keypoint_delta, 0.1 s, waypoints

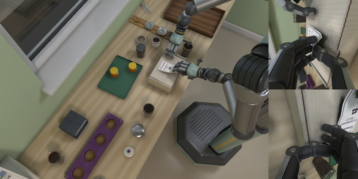R 232 1201 802, -25 86 -44, -43 -50 -75, 0, tips 0 21 107, 23 26 147, 0 25 146, -23 25 147. L 254 1168 674, -75 47 46, 40 88 -25, 0, tips 0 7 144, 23 -1 144, 0 -7 146, -23 -1 146. Base. Camera 1288, 0 91 42, 100 0 0

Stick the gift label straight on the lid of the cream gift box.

R500501499500500502500501502t500500501i500500500m500500500r500498500 L494507495508499511508499513t500494497i500500500m500512494r500499500 B500500500
